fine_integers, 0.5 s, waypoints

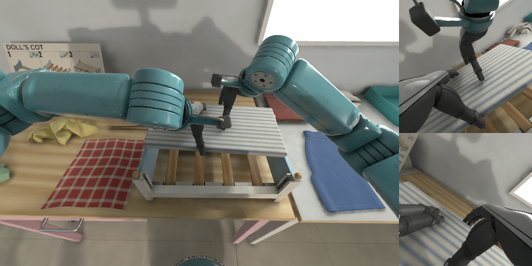R 542 -75 979, -3 21 -98, 100 -5 -4, 96, tips 24 -31 115, 23 87 125, 6 87 125. L 441 -3 978, -2 -21 -98, -100 5 1, 96, tips 20 -2 127, 26 -140 101, 4 -153 102. Base. Head 0 49. Camera 172 0 1297, 66 0 -75, 0 -100 0
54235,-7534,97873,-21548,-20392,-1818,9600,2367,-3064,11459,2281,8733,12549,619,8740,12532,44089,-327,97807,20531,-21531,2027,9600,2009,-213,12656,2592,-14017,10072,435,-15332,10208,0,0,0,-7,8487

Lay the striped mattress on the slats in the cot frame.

54053,-7404,97875,-21484,-20424,-1810,8478,2341,-3203,11383,1994,8058,12560,175,7872,12409,44220,-370,97867,20585,-21482,2064,9600,1670,-1015,12730,2584,-14017,10070,450,-15350,10224,-417,0,0,-12,8485
